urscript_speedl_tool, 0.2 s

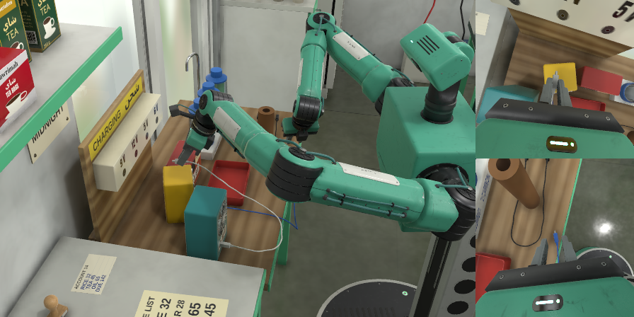R 196 1054 1559, -10 87 49, 98 1 18, 29. L -150 926 1270, -48 88 5, 11 0 99, 11. Base. Camera 1148, 0 59 81, 100 -1 0

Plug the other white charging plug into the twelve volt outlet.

speedl(in_tool([0.000, 0.000, 0.000, 0.00, 0.00, 0.00]), a=5) # right
rq_move(187) # right
speedl(in_tool([0.179, -0.003, 0.032, -0.13, 0.00, 0.26]), a=5) # left
rq_move(255) # left
set_base([0.000, 0.000, 0.00])
